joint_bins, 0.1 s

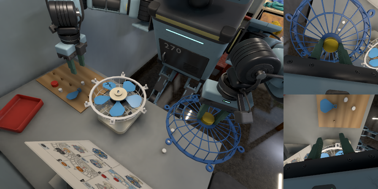R joints 128 55 -88 105 -83 98 -54, 500 -296 224, 0 -1 -100, -97 -25 0, 46. L joints 142 49 -95 113 109 -95 78, 448 222 272, 0 -1 -100, 24 -97 1, 38. Torso joints 379. Base. Camera 789 164 644, -59 -31 -75, -55 83 10

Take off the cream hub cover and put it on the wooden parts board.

129 118 128 130 131 127 151 106 128 128 128 128 128 128 128 0 128 128 128 128
